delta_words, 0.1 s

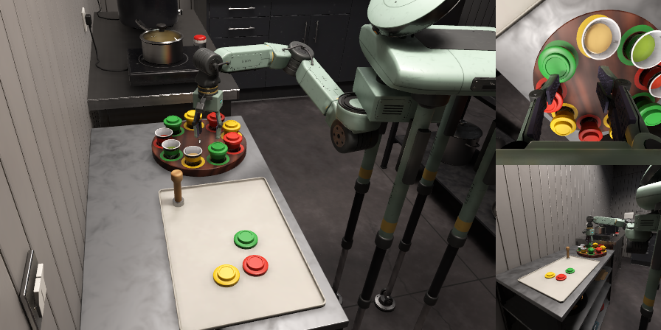R -99 731 1239, 0 100 1, -97 -1 25, 57. Base. Camera 1657, 3 57 82, 100 -5 0

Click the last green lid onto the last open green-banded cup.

R right 18 down 8 near 53 tipnear 1 ccw 1 B500500500
